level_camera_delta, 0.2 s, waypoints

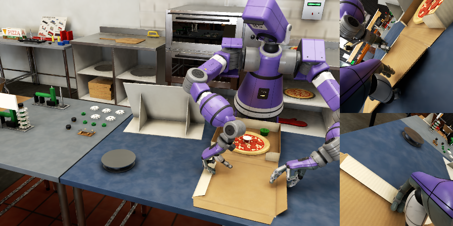R 189 740 1047, 17 98 -4, -94 18 30, 50, tips -18 -23 110, 20 41 117, 5 44 114, -10 41 65. L 476 732 950, -24 94 -24, 92 14 -36, 49, tips 17 -50 120, 22 -113 121, 4 -115 124, -10 -44 55. Base. Camera 1570, 0 41 91, 100 -1 0

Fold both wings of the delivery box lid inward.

R500514502501500500512t499498499i503515507m500509507r500500500 L487500503497497492499t500500500i500499500m500500500r500500500 B500500500
